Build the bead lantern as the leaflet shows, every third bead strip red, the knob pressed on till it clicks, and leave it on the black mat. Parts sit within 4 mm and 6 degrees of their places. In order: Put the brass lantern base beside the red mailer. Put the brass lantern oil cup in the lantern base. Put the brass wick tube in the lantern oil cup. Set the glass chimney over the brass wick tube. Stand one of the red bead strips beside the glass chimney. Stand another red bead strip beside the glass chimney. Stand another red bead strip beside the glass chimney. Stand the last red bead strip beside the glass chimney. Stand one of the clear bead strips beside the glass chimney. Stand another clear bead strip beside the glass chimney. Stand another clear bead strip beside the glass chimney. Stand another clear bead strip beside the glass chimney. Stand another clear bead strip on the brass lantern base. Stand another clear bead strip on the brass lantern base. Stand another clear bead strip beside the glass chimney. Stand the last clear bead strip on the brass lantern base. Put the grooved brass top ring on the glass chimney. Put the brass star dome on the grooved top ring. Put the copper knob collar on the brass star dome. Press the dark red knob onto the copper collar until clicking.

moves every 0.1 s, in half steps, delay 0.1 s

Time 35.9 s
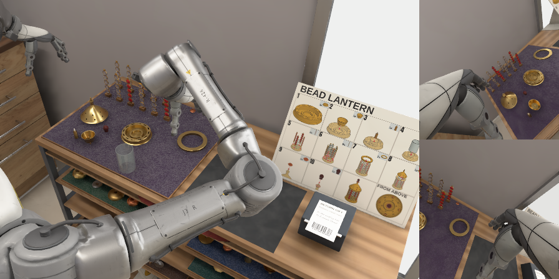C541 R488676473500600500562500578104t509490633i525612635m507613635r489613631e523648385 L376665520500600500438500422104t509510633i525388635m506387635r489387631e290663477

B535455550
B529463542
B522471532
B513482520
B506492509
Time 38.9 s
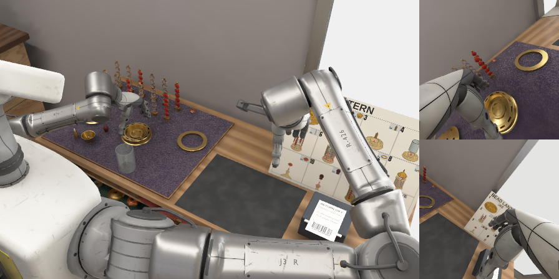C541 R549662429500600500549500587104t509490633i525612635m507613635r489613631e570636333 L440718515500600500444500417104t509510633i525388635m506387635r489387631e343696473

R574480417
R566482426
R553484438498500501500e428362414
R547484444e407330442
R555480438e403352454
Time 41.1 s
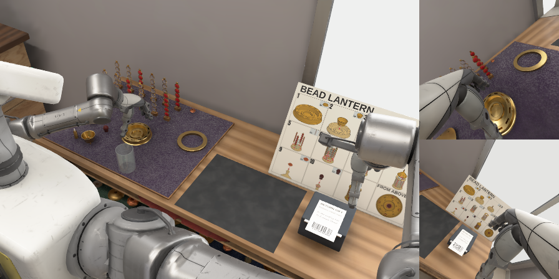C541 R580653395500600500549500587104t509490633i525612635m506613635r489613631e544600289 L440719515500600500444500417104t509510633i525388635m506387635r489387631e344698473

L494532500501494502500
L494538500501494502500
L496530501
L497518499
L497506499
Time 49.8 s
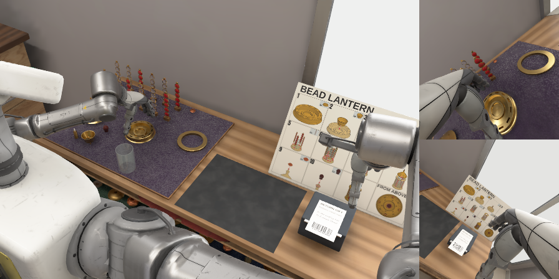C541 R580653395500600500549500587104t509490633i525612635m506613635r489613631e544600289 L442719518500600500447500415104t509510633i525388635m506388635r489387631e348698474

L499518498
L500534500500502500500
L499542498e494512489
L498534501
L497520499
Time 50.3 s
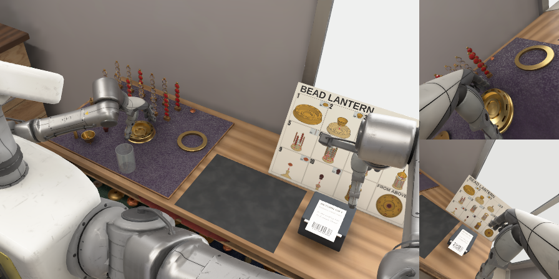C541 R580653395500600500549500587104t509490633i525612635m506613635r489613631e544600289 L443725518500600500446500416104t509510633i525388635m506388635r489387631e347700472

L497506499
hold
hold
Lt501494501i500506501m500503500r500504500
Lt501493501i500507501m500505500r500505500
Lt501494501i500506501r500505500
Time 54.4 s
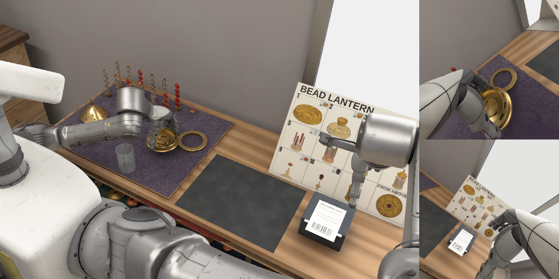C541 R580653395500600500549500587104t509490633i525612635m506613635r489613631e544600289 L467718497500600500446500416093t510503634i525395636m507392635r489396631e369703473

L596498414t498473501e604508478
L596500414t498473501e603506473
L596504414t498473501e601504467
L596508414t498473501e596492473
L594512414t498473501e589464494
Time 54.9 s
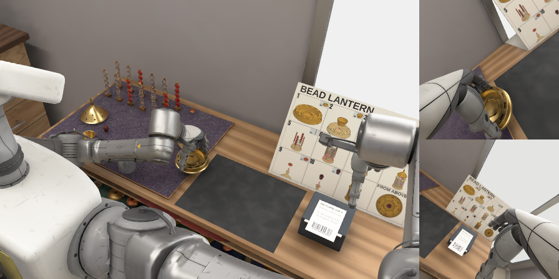C541 R580653395500600500549500587104t509490633i525612635m506613635r489613631e544600289 L493720475499600500446500416093t510503634i525395636m507392635r489396631e396705467

L591514417t498473501e584442512
L584514424t498473501e582432513
L566510438t498473501e567444505
L545504458t498474501e549466494
L520500479t498474501e523486494
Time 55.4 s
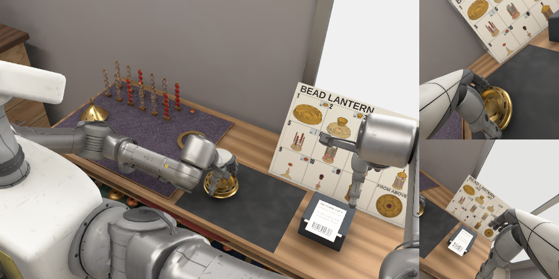C541 R580653395500600500549500587104t509490633i525612635m506613635r489613631e544600289 L514725456499600500446500416093t510503634i525395636m507392635r489396631e417693466

Lt498474501
L496494501499500498500t498473501
L496494501t498474501
Lt498474501r501505500
Lt498474501
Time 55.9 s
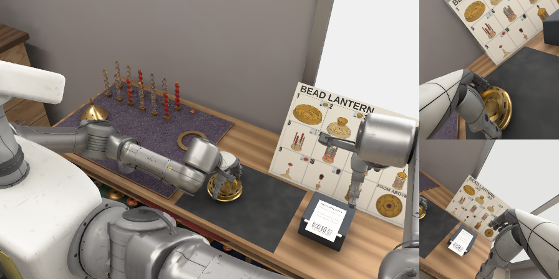C541 R580653395500600500549500587104t509490633i525612635m506613635r489613631e544600289 L516725455500600500446500416093t510503634i525395636m507392635r489396631e420692466

L497498499t498474501
L497504499t498474501
L496510501t498474501
L496512501t498474501
L498508501t498474501
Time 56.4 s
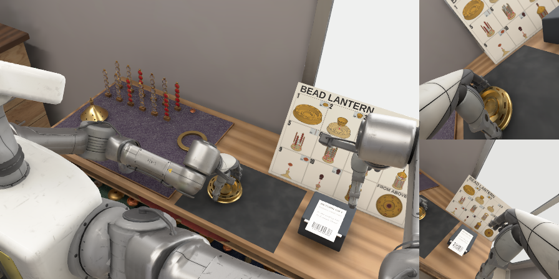C541 R580653395500600500549500587104t509490633i525612635m506613635r489613631e544600289 L516728455500600500446500416093t510503634i525395636m507392635r489396631e420692465

Lt498474501
Lt498474501
Lt498474501
Lt498474501
L497498499t499487501i499507501m500504500r501503500
Lt500499500i500500501m500500501r500500501
Lt500501500i500499500m500499500r500499500
Lr500499500
Lt500500501i500500499m500499500r500499500
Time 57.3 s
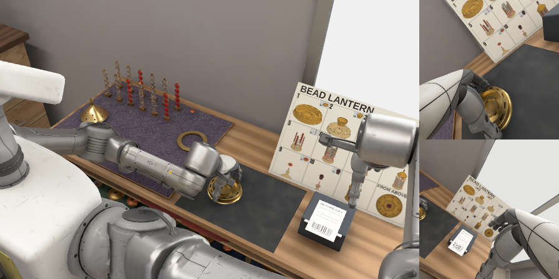C541 R580653395500600500549500587104t509490633i525612635m506613635r489613631e544600289 L516729455500600500446500416096t510505634i525393636m507391636r489395631e419693465

Lt500500501i500499500m500499500r500499500
Lt500503500i500499501m500496500r500496500
Li500497500m500497500
hold
hold
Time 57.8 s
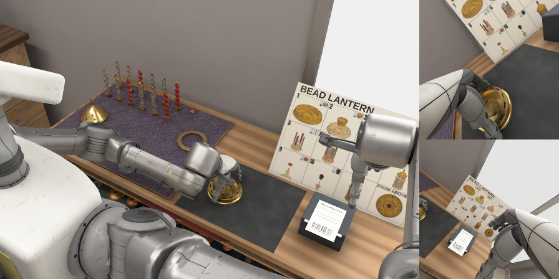C541 R580653395500600500549500587104t509490633i525612635m506613635r489613631e544600289 L516729455500600500446500416102t509507634i526390636m507388635r489392631e420693465

L497492499
L496478499
L496466499i500497499
L497462499e511474513
L497470499r500498500e511470515
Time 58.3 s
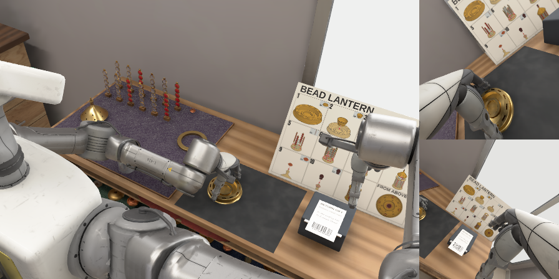C541 R580653395500600500549500587104t509490633i525612635m506613635r489613631e544600289 L516725455500600500446500416102t509508633i525393637m507387636r489391631e420692466

L497482499t500501500i500496499r500496500
Li500496499
L497498499t500501500
hold
hold
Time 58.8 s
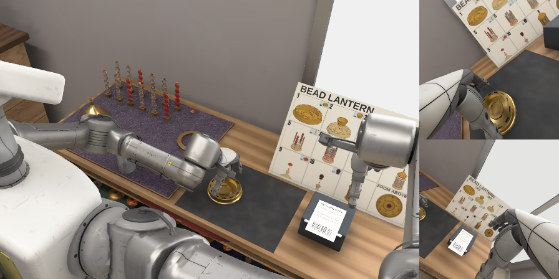C541 R580653395500600500549500587104t509490633i525612635m506613635r489613631e544600289 L516722455500600500446500416104t509510633i525388635m507387636r489387631e421688468

Lr500509501
Lr499540495
Li500499500r500566467
Lt500501500r500555446
Lr502527452
Lr501504473
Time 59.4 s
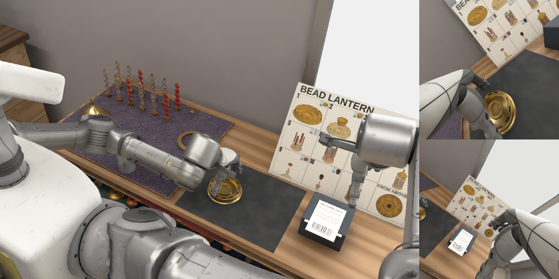C541 R580653395500600500549500587104t509490633i525612635m506613635r489613631e544600289 L516722455500600500446500416104t509510633i525389635m507387636r488453600e421688468

hold
Lr500500495
L487496504t501494501i500502500m500503500e495492510
L468490513500498500500t501491501i500505500m500507500e482480527
L441480526500494500500t502489501i500508500m500510500e459476543
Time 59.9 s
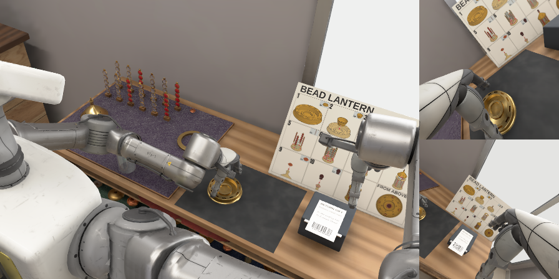C541 R580653395500600500549500587104t509490633i525612635m506613635r489613631e544600289 L515722455500600500446500416104t509509633i525390636m507388635r489457572e420688468

L414472539500490500500t502489500i501505499m500511500e435486547
L395468547500490500500t502490500m500511500e418498544
L387464552500490500500t502490500i500504499m500511500e408500541
L385464553498488501500t501496500i500507500m500505500e405498538
L383464553499488503500t501497500i500510500m500505500e401478543
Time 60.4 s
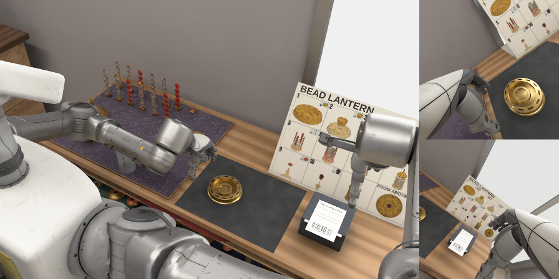C541 R580653395500600500549500587104t509490633i525612635m506613635r489613631e544600289 L494715465501600500452501412073t512492634i526400636m507405635r489457571e403685479

L383466553501488502500i500499500m500502500e395434558
L383462553501488502500t500489499i500501500m500506499r500499498e389422553
L381462554499488503500t500499500m500502500r500499500e385438536
L381466554499488503500e381462516
L381472554501488502500i500503499r500500501e375468505
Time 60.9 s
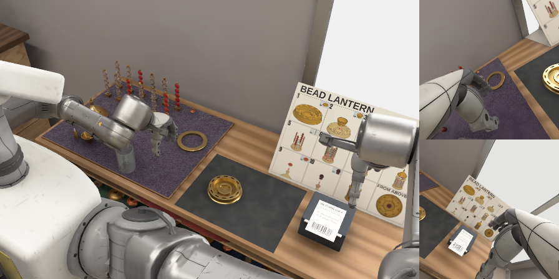C541 R580653395500600500549500587104t509490633i525612635m506613635r489613631e544600289 L465706478501600500462500408059t513484634i526406636m507411635r489456570e375674491

L379480555501490502500e369470493
L379492555499488503500t500498500i500499500m500501500e366468483
L378504553498488501500t500500499i500501500m500499500e364466471
L380516552500488500500t500501500
L383526553501488502500t500501500m500499500e374480449
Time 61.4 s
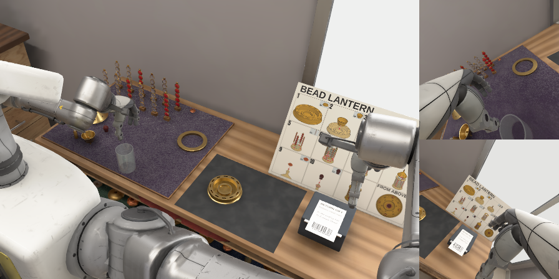C541 R580653395500600500549500587104t509490633i525612635m506613635r489613631e544600289 L435703492501600500471500404061t512487634i526408635m507411635r489456571e341665488

L385532553501488502500
L388538550500490500500
L401536543502490499500
L421528535502492499500
L446518522
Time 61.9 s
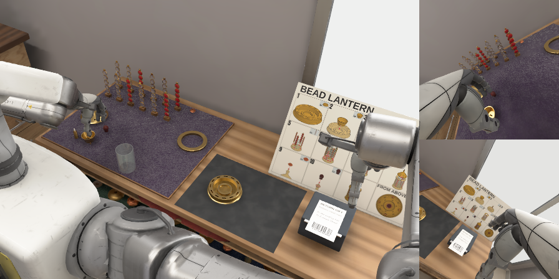C541 R580653395500600500549500587104t509490633i525612635m506613635r489613631e544600289 L407711505500600499480500402062t512488634i525410635m507410635r489456571e312658474

L466512513500496500500
L482504508
L491500503
hold
hold
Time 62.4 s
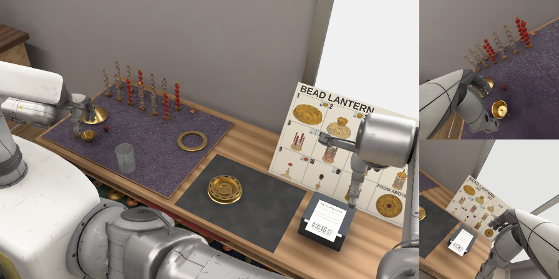C541 R580653395500600500549500587104t509490633i525612635m506613635r489613631e545600290 L398714509501600500483500401062t512488634i525410635m507410635r489456571e305654469

hold
hold
L501514497
L503528497
L503540497
L504542499501500502500
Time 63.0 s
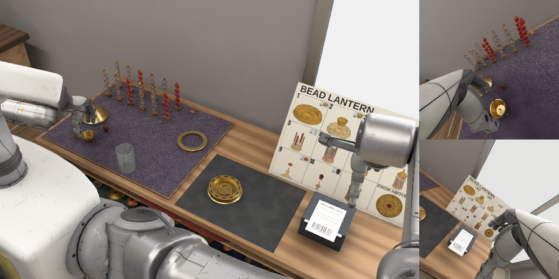C541 R580653395500600500549500587104t509490633i525612635m506613635r489613631e545600289 L399717509500600500483500401062t512488634i525410635m507410635r489456571e306657469

L501538497e509526501
L499528498500500500500e504514501
hold
hold
L497498499
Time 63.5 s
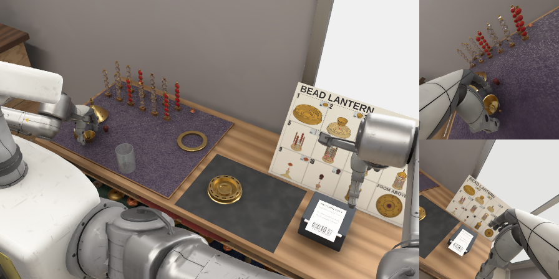C541 R580653395500600500549500587104t509490633i525612635m506613635r489613631e545600289 L399725509500600500483500401062t512488634i525410635m507410635r489456571e307662469

hold
Lt500498500i500502500m500502500
Lt501495500i500505500m500505500
Li500505500m500505500
Lt501496500i500505500m500505500
Lt501496500i500505500m500505500
Li500505500m500505500
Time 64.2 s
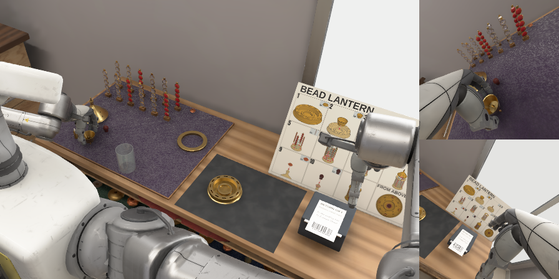C541 R580653395500600500549500587104t509490633i525612635m506613635r489613631e545600289 L399725509500600500483500401052t513483634i525415635m507415636r489456571e307662469

Lt501496500i500505500m500505500
Lt501496500i500504500m500505500
Li500504500m500505500
Lt501496500i500504500m500505500
Lt500501500i500504500m500500499
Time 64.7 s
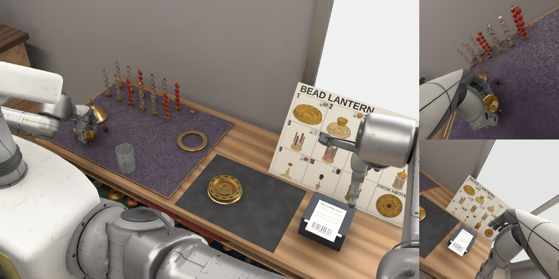C541 R580653395500600500549500587104t509490633i525612635m506613635r489613631e545600289 L399725509500600500483500401040t514479634i525423635m506423636r489456571e307662469

Lt500499500i500499500m500501499
Lt500495500i500501500m500503499r500500499
Lt501489498i500502499m500506499r500500497
L499498498t501487498i499505499m500507499
L499494498t501489498i499505499m500507498r500500497
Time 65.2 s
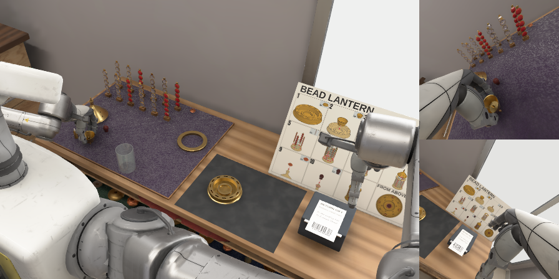C541 R580653395500600500549500587104t509490633i525612635m506613635r489613631e545600289 L399725509500600500483500401037t514477634i526424635m507423636r489456569e307662469

L499484498t501489498i499506499m500508498r500500497
L501466497t501489498r500500497
L511450494t501489498r500500497
L546442479t501489498r500499497
L584442462t501488498r500499497
